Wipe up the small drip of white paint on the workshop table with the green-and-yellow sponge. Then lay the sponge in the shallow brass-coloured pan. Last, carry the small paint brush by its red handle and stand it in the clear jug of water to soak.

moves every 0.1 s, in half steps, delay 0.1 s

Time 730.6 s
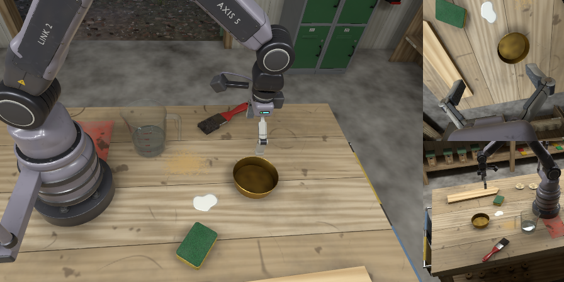C548 R528610358500600500491500600092

hold
R492512490499492502500
R479532476498480503500
R467556462497466505500
R460570450496456507500
R453580442493450508500
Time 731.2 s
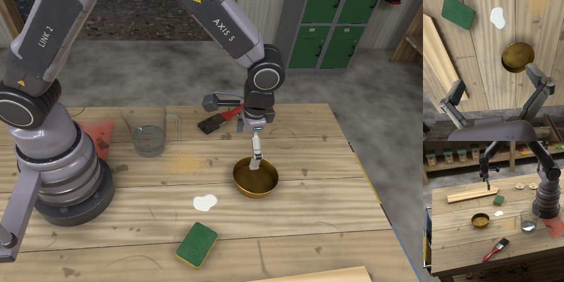C548 R523619352497600499473501596092

R451580441493448508500
R450582443495446509500
R451582441495446509500
R455580443493444508500
R458578449492438509500
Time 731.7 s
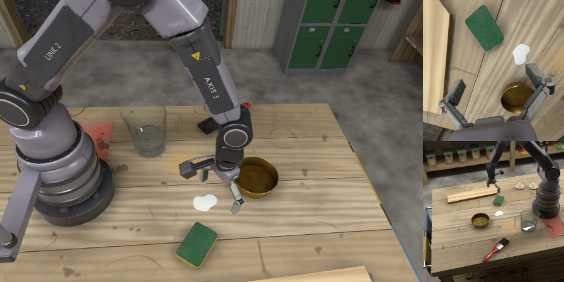C548 R510640336492599491431501572092

R463576457493450508500
R470576464496476502500
R479572473499494502500
R489558484
R497536493
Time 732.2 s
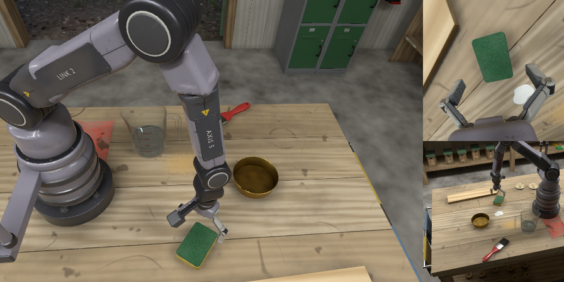C548 R501661326491598485413500550092

R499514497
R500502500
hold
R500500500500500500490
R499514497
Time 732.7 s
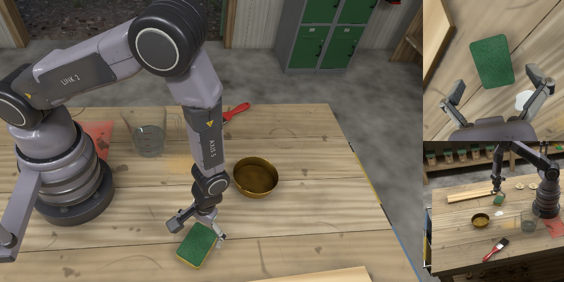C548 R501663326491598485413500550092

R500538496
R500550496500498500500
R500546496500498500470
R500530496
R499514497
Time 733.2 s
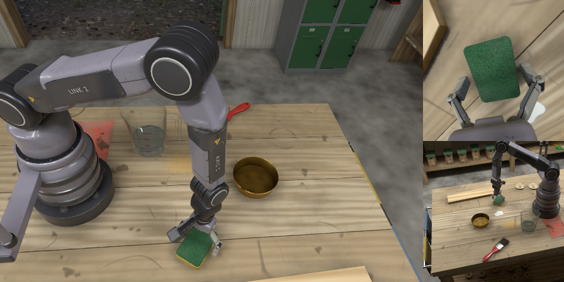C548 R501673325491598485413500549073

R500504500
hold
hold
R500502500
hold
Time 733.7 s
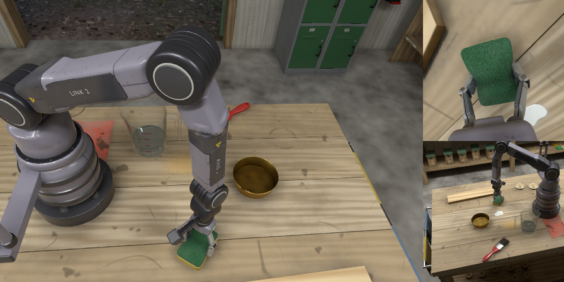C548 R501674325491598485413500549055

hold
R501484505
R502460515
R506448534500512500500
R507454551500530500500
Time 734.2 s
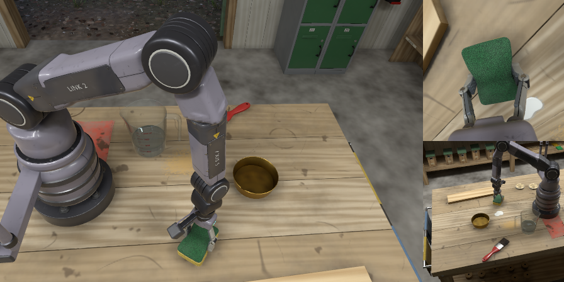C548 R502667328491598485415500552054

R512472574500550500500
R513490596500568500500
R513502599500572500500
R512508582501568498500
R508518561503548499500
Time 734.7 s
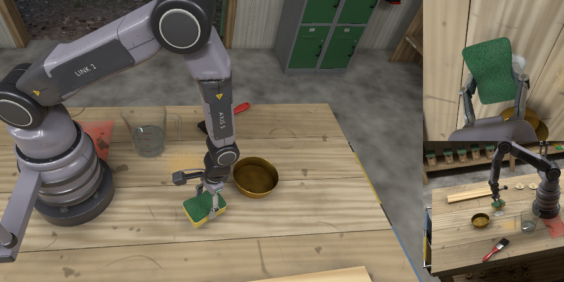C548 R505664349485598491450501587054

R506534541502524501500
R504544521
R502546508
R501534503
R500516500
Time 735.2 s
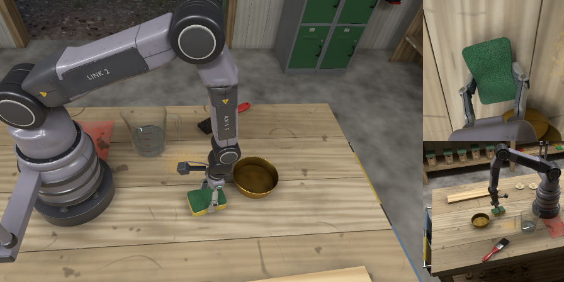C548 R506674356483598494466500594055

hold
hold
hold
hold
hold
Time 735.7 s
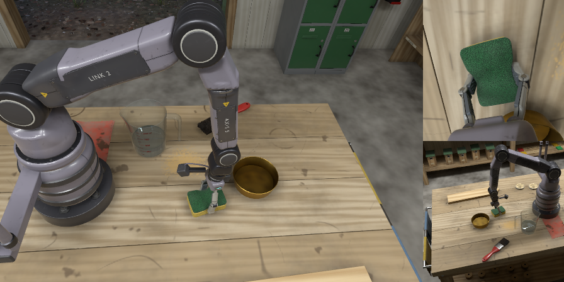C548 R506674356483598494466500594055

R499502497
R498502487
R501502479
R512502488
R520502505
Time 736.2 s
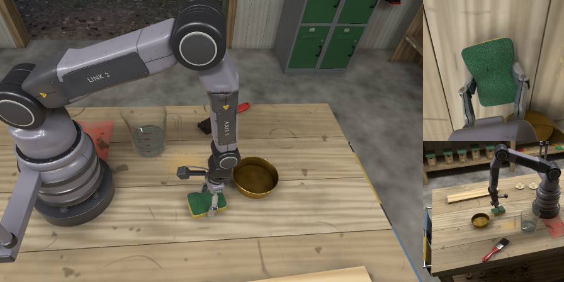C548 R507674354483598494466500594054

R511502528
R493502543
R472502539
R457502521
R472502481
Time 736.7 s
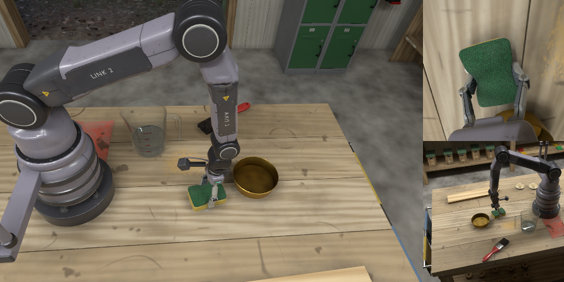C548 R505674361484598494466500594054

R496502444
R522502427500500500500
R536500435
R537500480
R525502531
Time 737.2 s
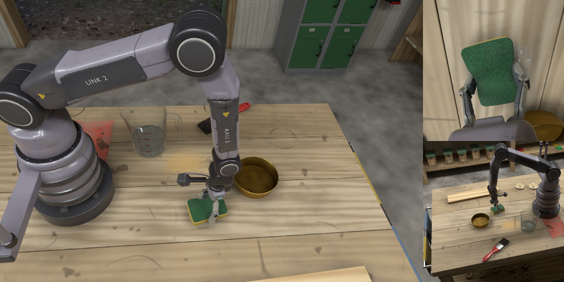C548 R508674349483598494466500594054

R503502562
R480502569
R461502558
R453502532
R469502486
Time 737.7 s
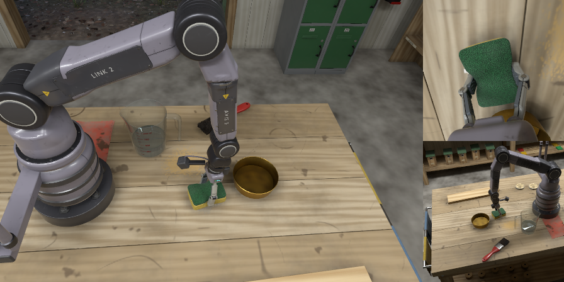C548 R503674363484599494466501594054

R493502445
R517502424
R532500431
R537500466
R535502507
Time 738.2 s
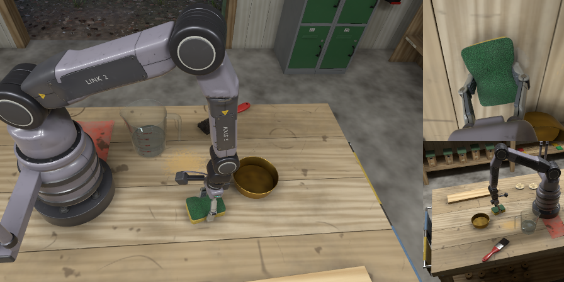C548 R507674350484598494466500594054

R516502544
R491502567
R467500571
R456502555
R465502505
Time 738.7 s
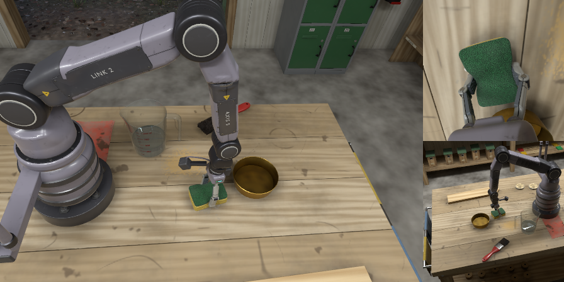C548 R506674363484598494466501594054

R483502455
R504502428
R523502425
R540500449
R544500482
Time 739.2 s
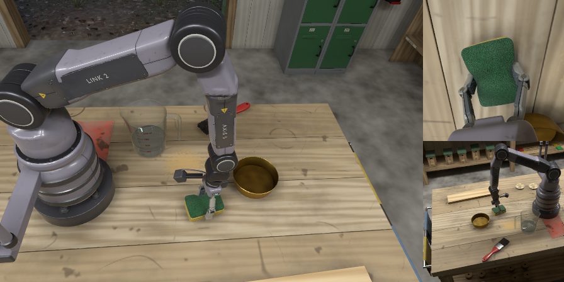C548 R507674350484598494466500594054

R524502526
R497502559
R476502572
R465496570
R469474549
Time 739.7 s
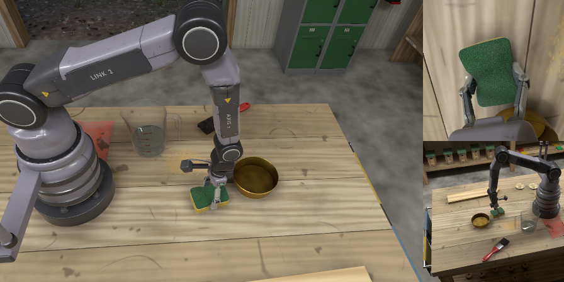C548 R507674361484598494466500594054

R480450525
R503442511500504500500
R521452508500506500500
R519472504
hold
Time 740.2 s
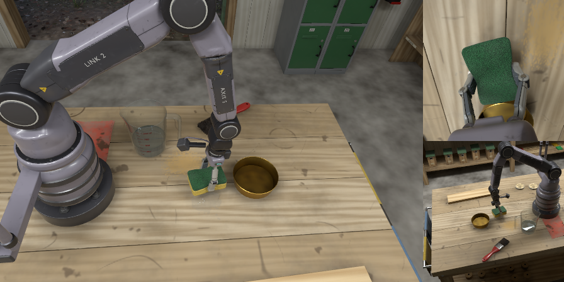C548 R506663367484599494468501595054

hold
hold
R519498504500520500500
R537494508500540500500
R553490513500558500500
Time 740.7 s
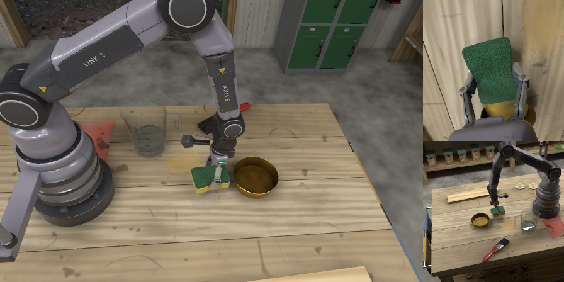C548 R509662368483598496478501597054

R562488516501570498500
R570488516501576498500
R571488517502576501500
R570488516502576501500
R568488515501576498500
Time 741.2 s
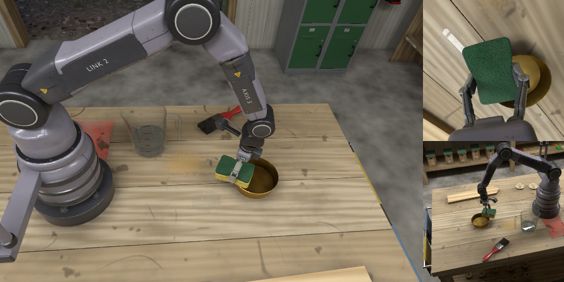C548 R526659372484598507541500591054

R555496514501570498500
R542504511500562500500
R533518508500540500500
R526530506500518500500
R517542503500506500500
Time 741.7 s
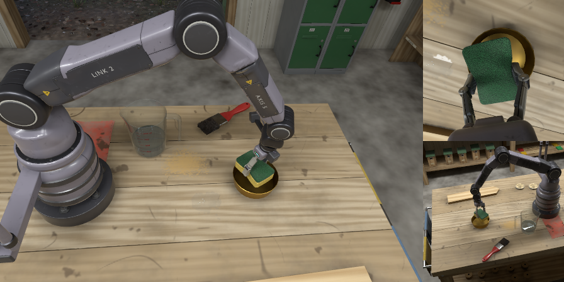C548 R539660375490598514581500559054

R506548501
R502546501
R500540500501500498520
R500524500
R500510500
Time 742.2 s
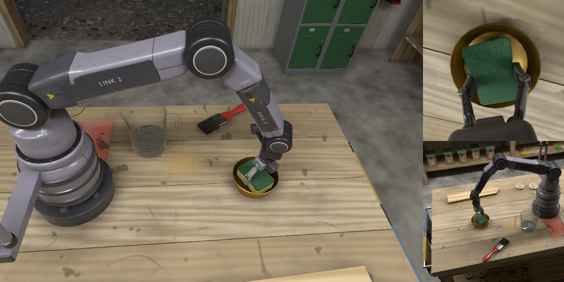C548 R541672375490598515582500557059

hold
hold
hold
R501472498
R502444497
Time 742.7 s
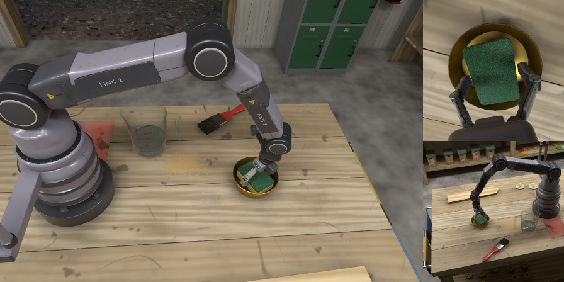C548 R541670375490598515582500557074

R502426504
R501428517498496499500
R498450543499474497500
R496474570499450495500
R494490592497436493500
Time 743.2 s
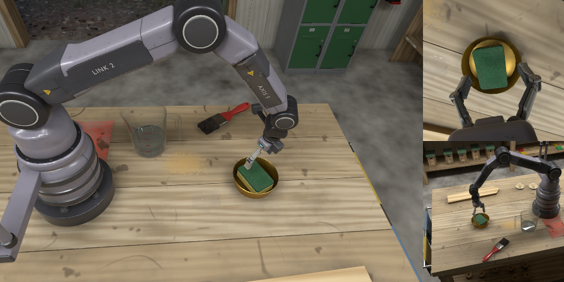C548 R541656381490599513574499567074

R491496609498430492482
R488500614500430493500
R491500613500430493500
R490500615498430492500
R489500612498432492500
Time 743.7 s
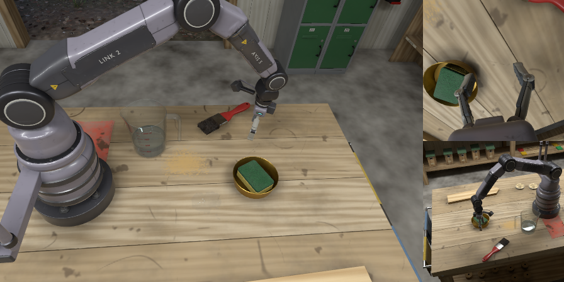C548 R538655413492600504512497599056

R489498612500432493500
R490500610500430493500
R491502602501426491500
R491506593499426490500
R494518580500446493500
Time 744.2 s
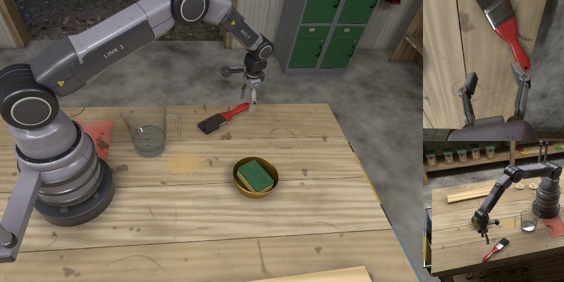C548 R536655441498600500449499586056

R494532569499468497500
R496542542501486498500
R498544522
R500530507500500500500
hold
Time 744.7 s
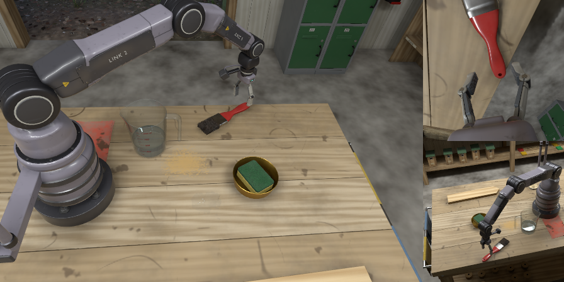C548 R535664451500600500436500577056

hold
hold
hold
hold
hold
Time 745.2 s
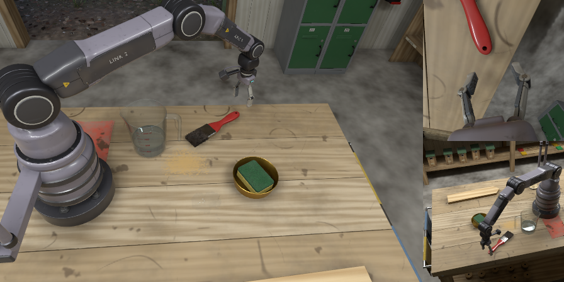C548 R535665451500600500436500577056

R488500486500498500500
R475502469
R466502459500496500500
R462502454500496500500
R466500459500496500500
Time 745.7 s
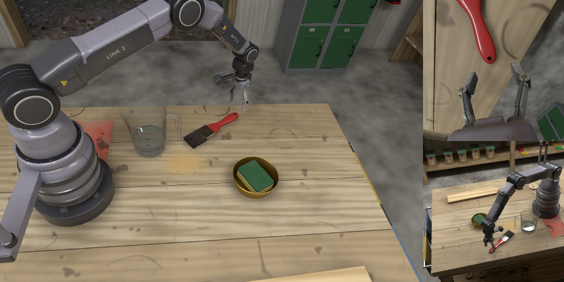C548 R528665443500600500434500576056

R475500469
R487500483500498500500
hold
hold
hold
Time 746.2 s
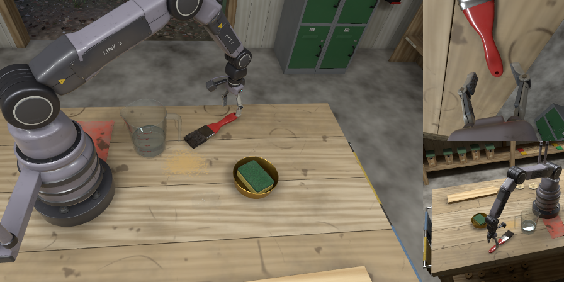C548 R525665439500600500433500575056

R493522496500500500494
R489542491500502500500
R492548493
R499540497500500500460
R500526500500500500460
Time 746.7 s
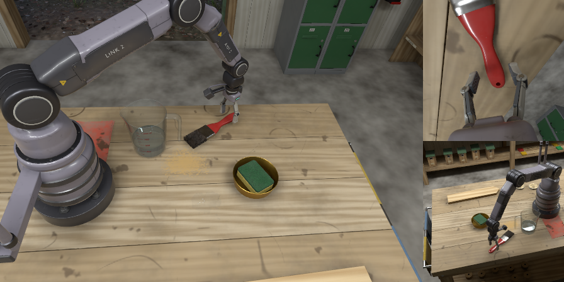C548 R524673438500600500434500575049

R500512500500500500460
R500502500500500500460
hold
hold
R498480499502496489500
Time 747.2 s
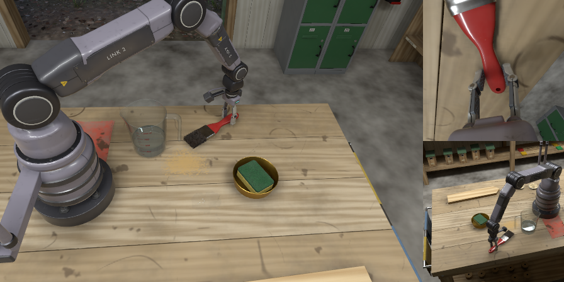C548 R524675438500600500434500575030

R497458498507492476500
R496434500515488467500
R494424499522486464500
R493434500521488473500
R493458500515492486500
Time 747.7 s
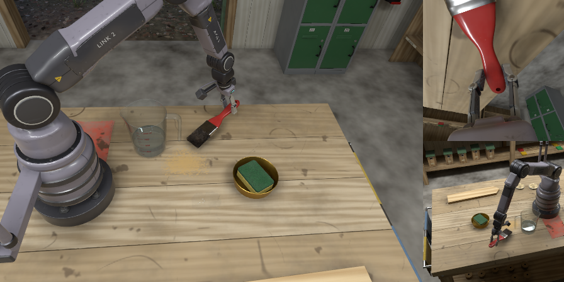C548 R522660437526595515428509569030

R496472500512494491500
R499472497511496490500
R498472499512496491500
R496472500514494492500
R491458499522492490500
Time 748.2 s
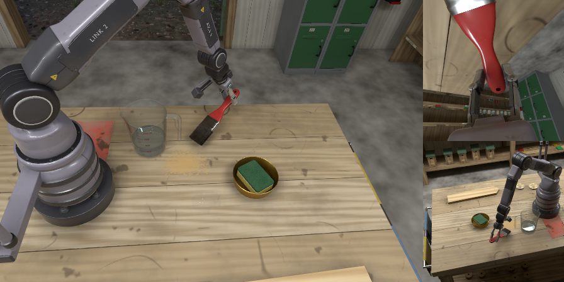C548 R522653437533591525426508567030

R481432496534490485500
R476420493538482488500
R475426492527472493500
R470434492516464496500
R465430488514458497500
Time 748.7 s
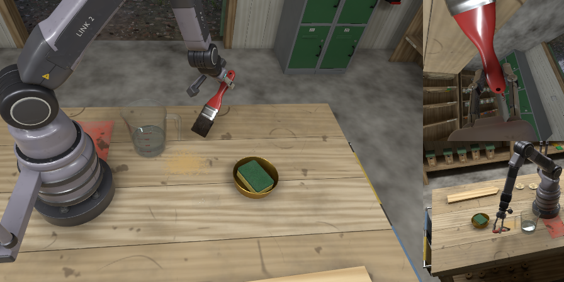C548 R516636436534577554416499554030

R455422485513452498500
R447414483513446498500
R441414481514442497500
R436418478515440498500
R431424475515438498500
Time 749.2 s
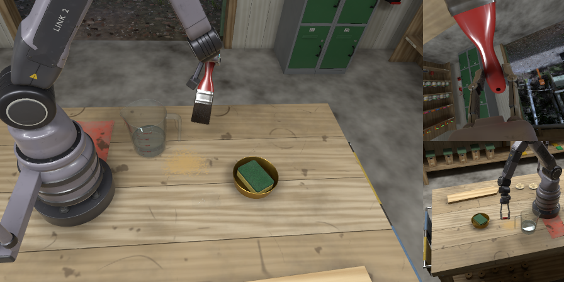C548 R501612431502567574400497505030

R429434474515438498500
R423444473515442498500
R412450468515450502500
R402458465513456505500
R398470465512458507500
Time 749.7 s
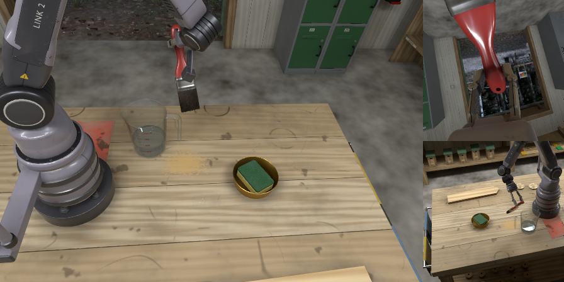C548 R482598424468557575408499461030

R398482465512458507500
R399492466512460507500
R412500468510466506500
R433502476507476504500
R460502485503484502500
